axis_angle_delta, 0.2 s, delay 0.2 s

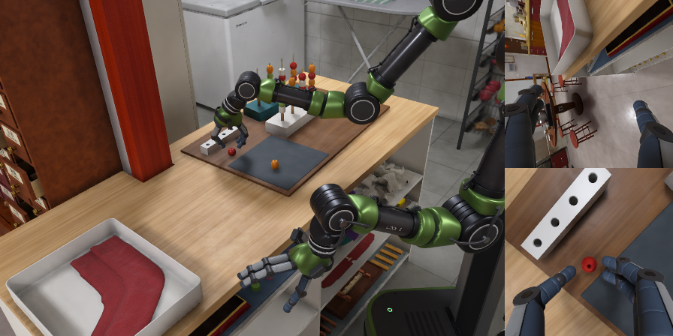R 700 -333 59, 2 -21 -98, -99 -16 2, 37, tips 0 -27 145, 12 27 146, -12 26 146. L 593 353 102, 78 20 -60, -58 -15 -80, 126, tips 0 75 145, 12 -74 147, -12 -74 147. Base. Camera 581 1011 861, 3 -83 -56, -100 0 -6

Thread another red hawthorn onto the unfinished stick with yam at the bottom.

right position: 0.0 -0.1 -2.2; rotation: 0.07 1.00 -0.05 0.1; gripper: 2.9; thumb: 0.0 0.6 -0.1; index: 0.0 -0.4 0.0; middle: 0.0 -0.5 0.0
left position: 0.0 0.0 0.0
base: 0.0 0.0 0.0
